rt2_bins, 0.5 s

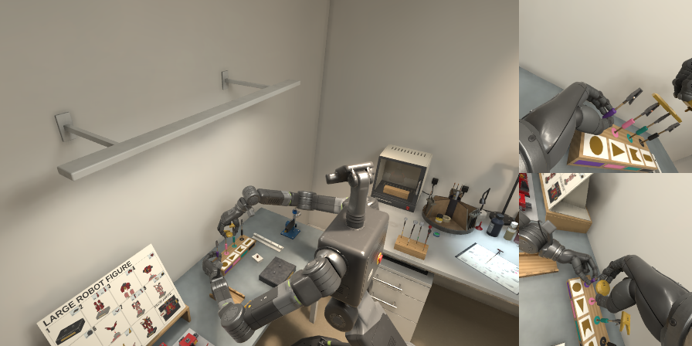R 560 46 975, 2 1 -100, 69 72 2, 28, tips 15 25 124, 24 68 125, 7 69 125, -10 42 60, -21 40 55. L 610 90 845, 29 -95 -16, -96 -29 -3, 10, tips 15 -34 125, 23 -60 126, 6 -60 126, -10 -42 58, -21 -40 53. Base. Camera -230 941 1961, 50 -72 -48, -82 -57 0

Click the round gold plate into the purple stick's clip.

0 163 154 119 126 131 128 219 128 128 128 128 128 128 128 128 128 127 128 127 128 129 127 128 128 128 128 128 128 196 128 133 128 128 124 128 128 124 128 128 129 132 128 130 130 128 128 128
